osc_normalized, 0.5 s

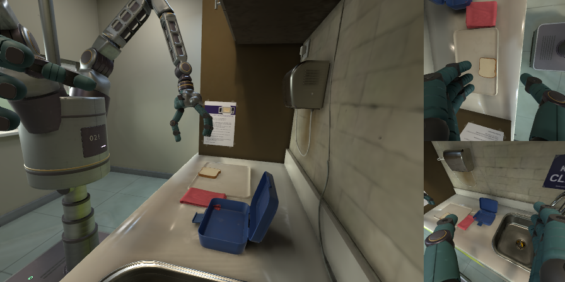R 586 -514 421, 83 43 -35, 44 -90 -7, 202, tips 0 -119 232, 37 116 235, 0 116 235, -37 116 235. L 605 175 215, 25 -23 -94, -97 -2 -26, 132, tips 0 88 232, 37 -73 235, 0 -73 235, -37 -73 235. Camera 907 -775 409, -20 95 -22, 98 21 4

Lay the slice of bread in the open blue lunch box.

[-0.004, -0.001, 0.001, 0.000, 0.000, 0.000, -1.00, 0.000, 0.000, 0.000, 0.000, 0.000, 0.000, 0.000, 0.000, 0.000, 0.000, 0.000, 0.000, 0.119, 0.005, -0.482, 0.297, 0.213, -0.056, -0.03, 0.000, -0.093, -0.001, 0.000, 0.030, 0.000, 0.000, 0.031, 0.000, 0.000, 0.031, 0.000]
